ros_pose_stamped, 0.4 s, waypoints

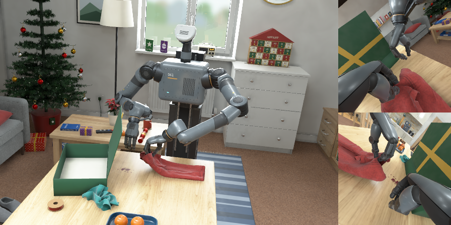R 438 -186 72, 0 0 -100, 100 8 0, 5, tips 17 36 124, 24 58 125, 6 58 125, -14 58 121. L 519 -52 91, 0 -14 -99, -9 99 -14, 0, tips 17 -41 122, 24 -58 125, 6 -57 124, -13 -52 121. Base. Camera 2102 381 917, -92 -21 -34, -25 97 7
right_pose: {position: {x: 0.4385, y: -0.1860, z: 0.0719}, orientation: {x: -0.678, y: -0.735, z: 0.000, w: 0.002}}
right_gripper: {position: 0.0053}
right_thumb: {thumb_x: 0.0169, thumb_y: 0.0362, thumb_z: 0.1238}
right_index: {index_x: 0.0245, index_y: 0.0580, index_z: 0.1248}
right_middle: {middle_x: 0.0056, middle_y: 0.0579, middle_z: 0.1247}
right_ring: {ring_x: -0.0136, ring_y: 0.0583, ring_z: 0.1212}
left_pose: {position: {x: 0.5185, y: -0.0521, z: 0.0907}, orientation: {x: 0.045, y: -0.997, z: 0.068, w: 0.002}}
left_gripper: {position: 0.0004}
left_thumb: {thumb_x: 0.0174, thumb_y: -0.0407, thumb_z: 0.1217}
left_index: {index_x: 0.0245, index_y: -0.0579, index_z: 0.1247}
left_middle: {middle_x: 0.0056, middle_y: -0.0573, middle_z: 0.1242}
left_ring: {ring_x: -0.0130, ring_y: -0.0522, ring_z: 0.1207}
base: {forward: 0.0000, left: 0.0000, turn_left: 0.000}

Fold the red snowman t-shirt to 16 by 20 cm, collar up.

right_pose: {position: {x: 0.4384, y: -0.1859, z: 0.0719}, orientation: {x: -0.678, y: -0.735, z: 0.000, w: 0.002}}
right_gripper: {position: 0.0050}
right_thumb: {thumb_x: 0.0170, thumb_y: 0.0362, thumb_z: 0.1239}
right_index: {index_x: 0.0244, index_y: 0.0578, index_z: 0.1252}
right_middle: {middle_x: 0.0056, middle_y: 0.0578, middle_z: 0.1247}
right_ring: {ring_x: -0.0137, ring_y: 0.0589, ring_z: 0.1212}
left_pose: {position: {x: 0.5149, y: -0.0201, z: 0.1145}, orientation: {x: 0.045, y: -0.992, z: 0.120, w: -0.001}}
left_gripper: {position: 0.0000}
left_thumb: {thumb_x: 0.0205, thumb_y: -0.0647, thumb_z: 0.1104}
left_index: {index_x: 0.0225, index_y: -0.0398, index_z: 0.1167}
left_middle: {middle_x: 0.0056, middle_y: -0.0496, middle_z: 0.1208}
left_ring: {ring_x: -0.0132, ring_y: -0.0518, ring_z: 0.1206}
